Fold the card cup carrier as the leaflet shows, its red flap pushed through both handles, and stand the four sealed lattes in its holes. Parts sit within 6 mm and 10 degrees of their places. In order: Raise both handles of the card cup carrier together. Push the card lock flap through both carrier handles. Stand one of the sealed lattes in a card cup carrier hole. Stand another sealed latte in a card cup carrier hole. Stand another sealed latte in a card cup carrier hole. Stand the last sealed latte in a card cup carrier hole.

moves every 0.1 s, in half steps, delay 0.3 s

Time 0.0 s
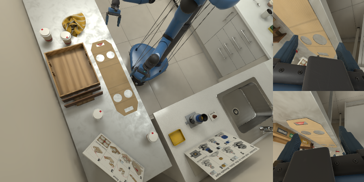C570 R505792489491578438595525517094e585761550 L557793369459585467590533473094e621764455

hold
B502502505
B508508517
B515516533
B522524547
B526530558
B529533564
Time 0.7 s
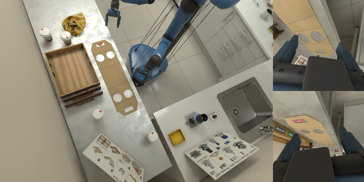C570 R505792483493578437595525520094e583761547 L561792365460585465591533476094e621764453

B530533567
L504498501 B528532565
B525529558
B521523547
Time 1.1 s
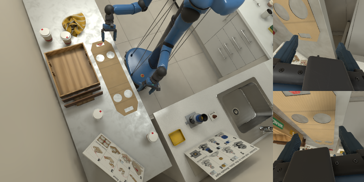C570 R500793444505578438590524537094e567761525 L576793338467585459594533493094e621764438

B515516534
B507508518
hold
hold
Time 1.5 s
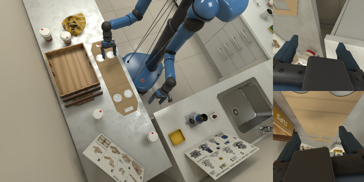C570 R503793409515578440582524552094e555761498 L596793318474585454594533508094e623764422

hold
hold
hold
R497502497501498503500 L496504494502498501500
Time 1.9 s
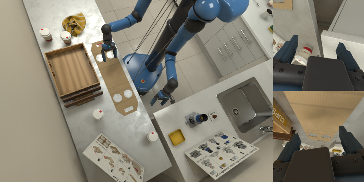C570 R504792407516578439581525553094e554761494 L599793317475585453594533510094e624764420

R487502512504490512500 L484502498510484508500
R473502530506480524500 L470500501519468518500
R458504548509470538500 L452502501526452527500
R448508557514462546500 L439504498533440532500
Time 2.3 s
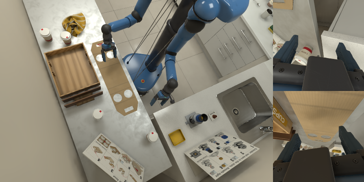C570 R503793407516579440580526555094e554761494 L598793316475585454593534513094e624764420

R443510560517458550500 L433508496537436531500
R440514561520454548500 L432512493537434531500
R439518564523452545500 L429516494539432528500
R438520566526452544500 L429518496540430524500
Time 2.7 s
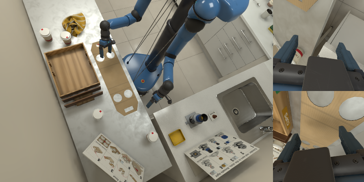C570 R494794418504586450553541574094e553760495 L586794316473589463571544554094e623764413

R438526566527452540500 L430522497539430521500
R441534563531450537500 L432528498537430521500
R448542557532450534500 L439542498539430517500
R455550549532454529500 L446550496538432512500
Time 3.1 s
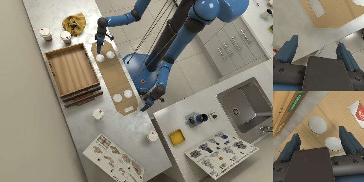C570 R480798432489593465508536593094e552760496 L571798315471593476523531592094e618763402

R467544537526464523500 L458544497529446509500
R478530524518474515500 L472534500519462505500
R489516513510486508500 L487518501511480504500
hold
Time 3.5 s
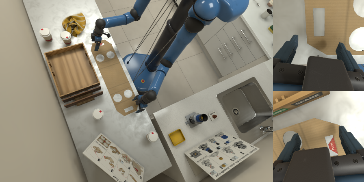C570 R469808444477595481468511594094e551760497 L557808314471595488471504596094e612761393

hold
L502500501500500500500
L500500500
hold
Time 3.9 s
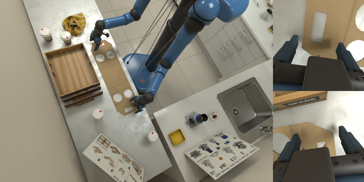C570 R467811447473595484459503591094e551760497 L555811314470595490459496591094e610760390

R501506496 L502506501
R502520494500498500500 L505518504498498499500
R503524493 L506522507
R502514494 L502514505
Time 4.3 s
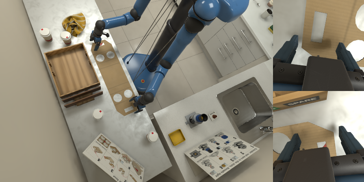C570 R467811447473595484459503591094e551760497 L555811314470595490459496591094e610760390

R502506494 L498506506
R504504491 L496502511
R504496489 L496496511
R504484491 L498482506
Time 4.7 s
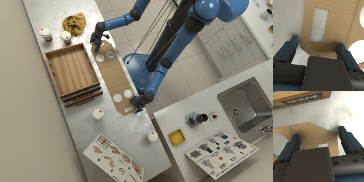C570 R467815445473595484458503591094e551760497 L555815315470595489458497591094e611760392

R501484496 L497484501504500501500
R501500503494500498500 L501502496
R500512506 L504512495504500501500
R499512504 L501512496
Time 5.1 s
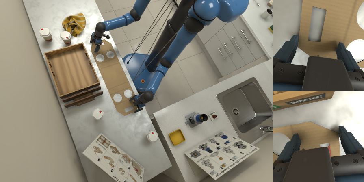C570 R468813444473595485458502591094e551760496 L555813316471595489458498591094e611761393

R501506498 L497506501
R503504493 L495502507
R504496491 L495496509
R503484493 L498482506
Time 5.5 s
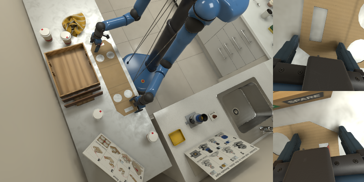C570 R468815445474595483458505591094e551760497 L555815316470595491458495590094e611760391

R503466493494500498500 L495466507506502502500
R505452491491500496500 L496450511509502505500
R508438486488500493500 L494432515513500511500
R509426482482500491500 L492420521518498515500
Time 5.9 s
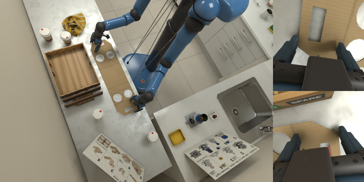C570 R468812444474595483458504591094e551760497 L555812317470595490457496590094e611760392

R511418476476500489500 L488414525521498523500
R513418473473500487500 L485414528522498528500
R513420471471500487460 L487418529523496530460
R515422472470500484460 L488424525522494532460
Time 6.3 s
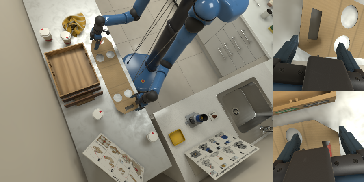C570 R469798442478594474459515590094e550760497 L554796319462593499457484589094e611760390

R513422473470500484460 L491428524522492532460
R511426476469500486460 L491432522523492530500
R510438480473500487473 L493442519520494527467
R508454486478498490500 L495454513514496520500
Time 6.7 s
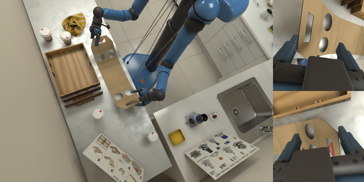C570 R472781436487588454462538584085e546759497 L551779325442581510460461583090e612759388

R504470491488498493500 L497472507508496512500
R501488496494500498500 L499488504504498506500
L499498502
hold
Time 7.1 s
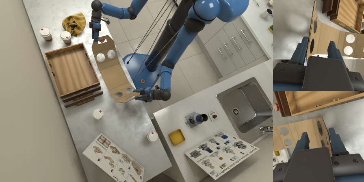C570 R474768432494579439465556575051e543758497 L550767328428568517465444575050e615760388

hold
hold
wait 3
R500516500503496493464 L503512499499498504464
R499532502505492487500 L503526497497494507500
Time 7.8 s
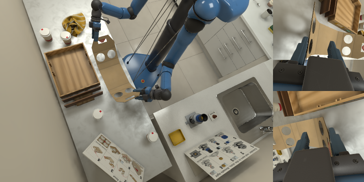C570 R474768432494578437465557574051e542758497 L550767329427567517465443574050e615760388

R499538502507490488500 L504534495496494509500
R497540503508488486500 L504534495495494509500
R499538504506488485500 L504530495495494507500
R499532502504492489500 L503528497498494506500
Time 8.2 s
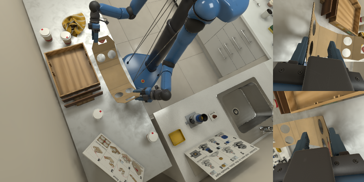C570 R474772432502580439466557574051e541757497 L550771328425564514465443574050e616760391

R500520500504496495500 L501518496499496504500
hold
R501498498500500500500
R501498498500500500486 L500498500500500500486
